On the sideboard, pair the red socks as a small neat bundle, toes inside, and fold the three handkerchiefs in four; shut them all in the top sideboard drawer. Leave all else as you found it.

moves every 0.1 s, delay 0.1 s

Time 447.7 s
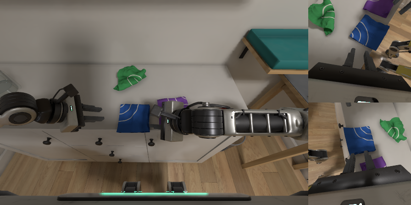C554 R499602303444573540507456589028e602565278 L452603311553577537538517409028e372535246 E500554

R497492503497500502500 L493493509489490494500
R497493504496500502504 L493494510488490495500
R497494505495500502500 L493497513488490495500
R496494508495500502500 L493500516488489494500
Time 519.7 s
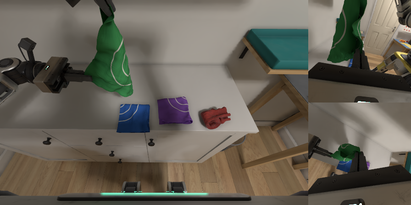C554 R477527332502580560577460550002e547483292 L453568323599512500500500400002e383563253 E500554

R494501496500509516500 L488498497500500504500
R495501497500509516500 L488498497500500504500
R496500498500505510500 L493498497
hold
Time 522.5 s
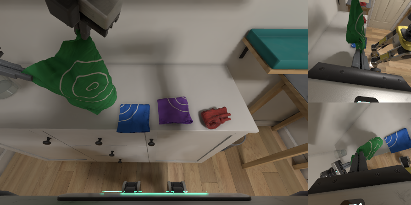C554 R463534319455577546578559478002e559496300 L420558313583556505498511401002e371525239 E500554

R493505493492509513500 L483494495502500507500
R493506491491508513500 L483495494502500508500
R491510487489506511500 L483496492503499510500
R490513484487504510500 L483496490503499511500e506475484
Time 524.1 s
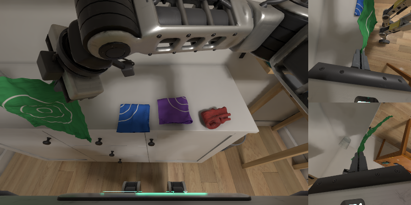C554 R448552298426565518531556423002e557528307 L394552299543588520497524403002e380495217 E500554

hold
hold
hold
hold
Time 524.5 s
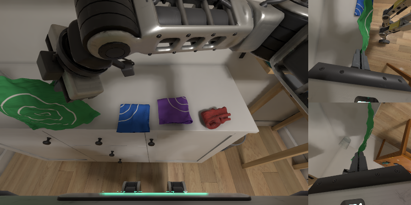C554 R448552298426565518531556423002e557527307 L394552299543588520497524403002e380495217 E500554

L500500500501500500500
hold
hold
hold
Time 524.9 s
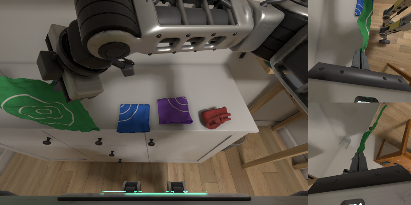C554 R448552298426565518531556423002e557527307 L394552299543588521497524403002e380495217 E500554

hold
hold
hold
hold
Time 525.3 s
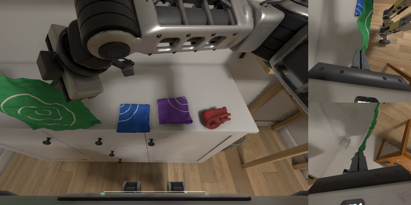C554 R448552298426565518531556423002e557527307 L394552299543588521497524403002e380495217 E500554

hold
hold
hold
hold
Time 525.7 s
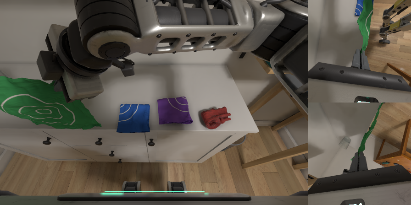C554 R448552298426565518531556423002e557527307 L394552299543588521497524403002e380495217 E500554

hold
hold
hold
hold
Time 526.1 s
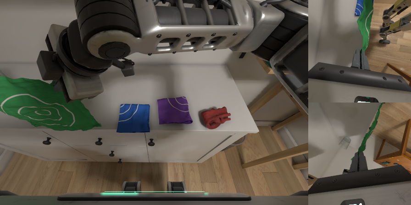C554 R448552298426565518531556423002e557527307 L394552299543588521497524403002e380495217 E500554

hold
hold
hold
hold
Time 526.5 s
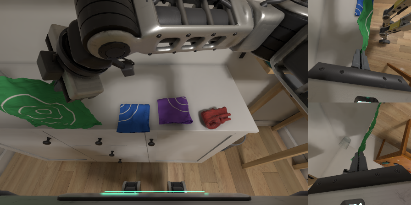C554 R448552298426565518531556423002e557527307 L394552299543588521497524403002e380495217 E500554

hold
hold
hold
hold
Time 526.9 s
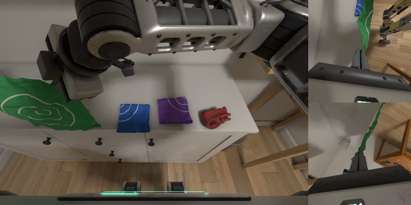C554 R448552298426565518531556423002e557527307 L394552299543588521497524403002e380495217 E500554

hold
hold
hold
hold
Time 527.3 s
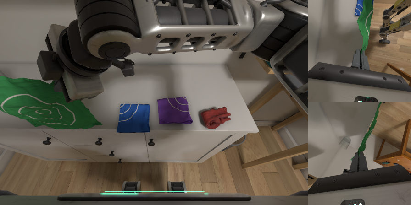C554 R448552298426565518531556423002e557527307 L394552299543588521497524403002e380495217 E500554

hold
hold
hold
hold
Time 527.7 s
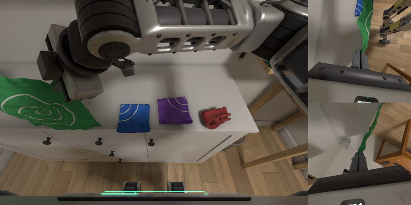C554 R448552298426565518531556423002e557527307 L394552299543588521497524403002e380495217 E500554

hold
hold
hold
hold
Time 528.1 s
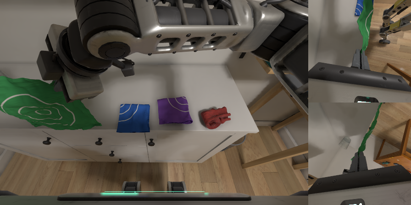C554 R448552298426565518531556423002e557527307 L394552299543588521497524403002e380495217 E500554

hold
R500503491499497500500e499510500 L500502491495500500500
R500505481498494499500e497518500 L499505482490500500500
R499505477497492499500e494516499 L499506478488500500500
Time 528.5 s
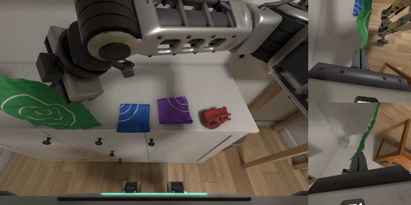C554 R448553295426565515533556424002e557528307 L394553297543589516497520402002e380495217 E500554

R499506479497493499500e495508499 L500507479489500500500
R500514487497496499500e499511499 L500514487492500500500
R500522496497499500500e500523497 L500522496
R500525502497500500500e502532495 L500525501498500500500
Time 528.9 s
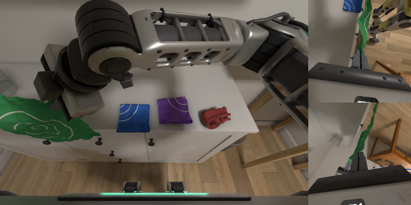C554 R448557288426567507540552425002e555534307 L394558290543590504497506400002e381493217 E500554

R500526502497501500500e502535493 L500525502498500501500
R500526501497502500500e501536491 L500525502
R500525502497502500500e501536489 L500525502499500500500
R500521505497502500500e502531489 L500522504498500500500
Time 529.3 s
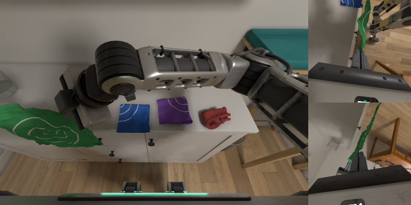C554 R448569289426567505539549422002e556549304 L394569290542591502497504400002e379496221 E500554

R501519508496502500500 L500519508
R501518510496502500500 L500517510499500500500
R500518509496502500500 L500517510499500500500
R500517509496502500500 L500518509498500500500
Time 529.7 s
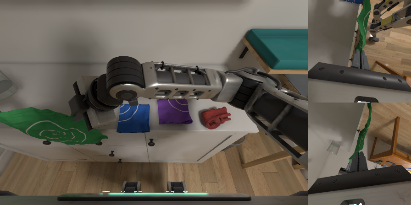C554 R448577292426567503536544418002e558559300 L394577294542591500497502400002e376501226 E500554

R500517510496502500500 L500517510
R501517515495503500500 L500517514498500501500
R501517518494503500500 L500517519498500501500
R500518520494504500500 L501518521497500500500
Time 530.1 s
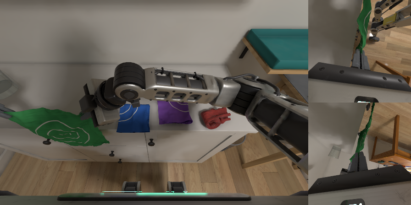C554 R448584298426567502533539414002e559563298 L394585299542591498496499400002e373509232 E500554

R500518520494504500500 L501517521
R501517520494504500500 L500517520498500500500
R501517521494504501500e501502499 L500517520498500501500
R501517521494503500500e499502499 L500518520498500501500
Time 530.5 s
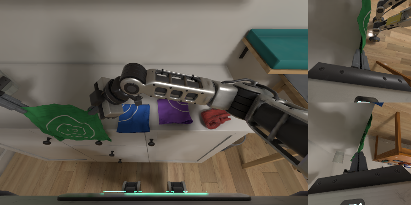C554 R448592306426567500528531409002e560566297 L394592308542591495496496400002e371527239 E500554

R501516521494503500500e497503498 L500516521498500500500
R500510524495504500500e495501500 L501510524
R500504528497505500500e494497502 L502505528501500500500
R501501530497504500500 L501502530502500501500
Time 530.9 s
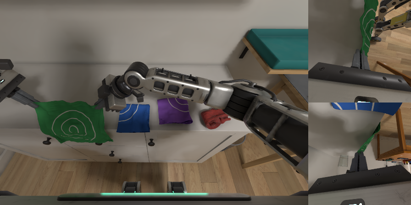C554 R449597317426567498523523406002e559566296 L395597318542590493497494400002e374545248 E500554

R501501530497504500500 L501501530502500501500
R501501530498504500500 L501501530502500500500
R500501530498504500500 L501501531502500500500
R501501531498505500500 L500501530502500500500
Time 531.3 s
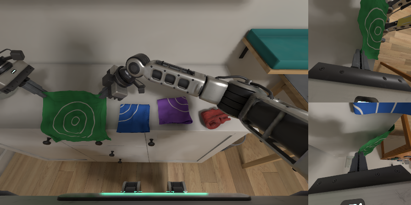C554 R449598329425567500518520404002e555565297 L395598331542591495496496400002e380552260 E500554

R501502530497505500500 L501501530502500500500
R501502530497504500500 L501501530502500500500
R501501528498504500500 L501502528502500501500
R501500518 L500501518
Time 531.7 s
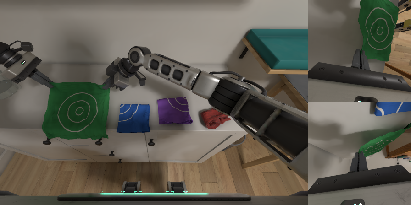C554 R450599342425567501512515402002e549562298 L396599344543590497496499400002e388553273 E500554

R500500506
hold
hold
hold
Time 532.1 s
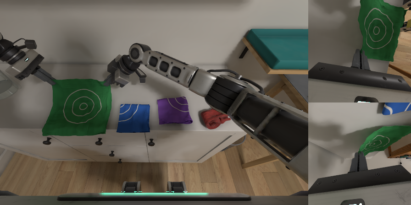C554 R450599345425567503510516402002e547561298 L396599347542591498496500400002e391552278 E500554

hold
R500500500499500500500
R500500501 L500500501
R500501505498501500500 L500501505
R500501507498503500500 L500501508
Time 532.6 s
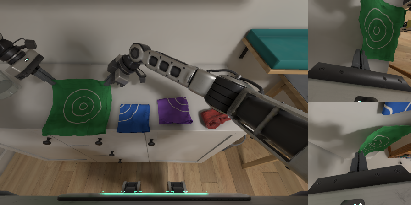C554 R450599346425567502510514402002e547561298 L396599347542591498496500400002e391552278 E500554

R500498500500502500500 L500499500502500500500
R500495490503501500500 L500496489504500500500
R500494484505500499500e517501502 L499494483505500500500
R500494483505500500500e516499503 L500493483505500499500
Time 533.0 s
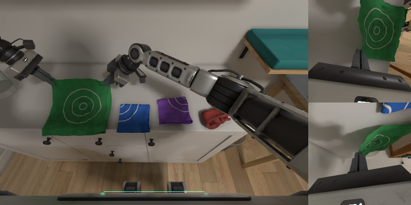C554 R450598344426567505508516402002e548561299 L395598346542591502496504400002e389553276 E500554

R500494483505499500500e514500501 L500494483504500499500
R499495482505499500500 L499495482504500499500
R499496481505499500500 L499496482505500500500
R500496482505499500500 L499496482505500500500
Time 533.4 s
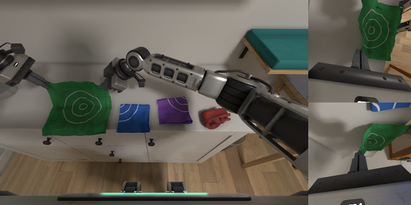C554 R449596337426566510509524403002e554562299 L395596338542590508497510401002e382553264 E500554

R500495482506499500500 L500495482504500499500
R499496482506499499500 L500496482504500499500
R499497483507498499500 L500497483505500500500
R500498485508497499500 L499498485506500500500
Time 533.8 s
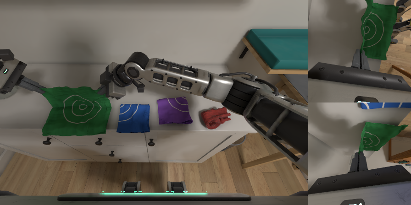C554 R449594329426566514511532406002e558563298 L395594330542589514497517402002e376549252 E500554

R500499486509497499500 L499498486506500500500
R499498486509497499500 L499498486505500499500
R499498486509497499500 L500498485505501499500
R500499486509497499500 L501499486506501500500
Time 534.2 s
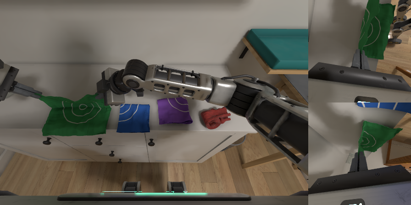C554 R449593323426565519515544411002e560564298 L395593324543588522497525403002e372538242 E500554

R500503487508497499500e501511494 L501503488505500500500
R500507489507498499500e500515491 L499506489504499500500
R499509490506498499500e500515491 L499508489504500499500
R499508489506498500500e500513491 L499508489504500500500
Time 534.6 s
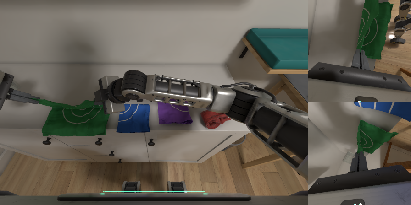C554 R449595317427564524519553418002e560568295 L395595319543586528497532405002e372516239 E500554

R500508489506498500500e500514490 L499509489504500500500
R500508489506498499500e500514489 L499509489504500500500
R500509491506499499500e499514489 L499509491503500500500
R499510493505499499500e499513489 L500509493503500500500
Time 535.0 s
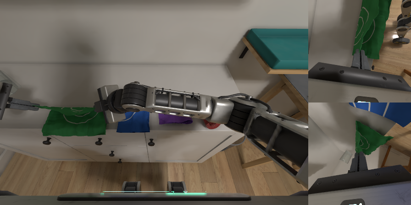C554 R449598313427562527522560423002e560573291 L394598314543584533497538407002e373512237 E500554

R500511494504499499500e499513489 L500510494503500500500
R500510494504499500500e500512489 L500511494503500500500
R500510493504499500500e501510491 L500511493503500500500
R500510493504499499500e501507493 L500510494503500500500
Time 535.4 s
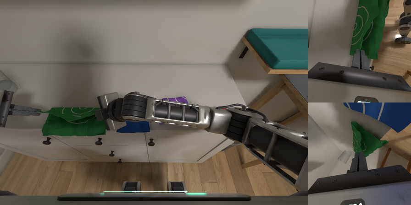C554 R449602310426561530524565428002e560579286 L394603311543583536497541409002e372512236 E500554

R500510494505499499500 L500510494503500500500
R500509494504499499500 L500509494503500500500
R500507496502499500500 L500506496
R500502499501499500500
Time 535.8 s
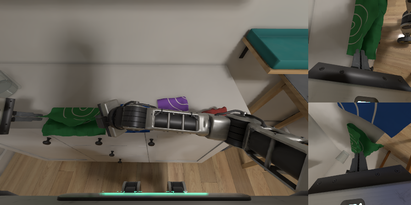C554 R448607307427560533526568432002e560582283 L394607309543581540497545411002e372513234 E500554

hold
hold
hold
R499503497501500500500 L499504497501500500500
R499507495503500500500 L498507494502500500500e499505494
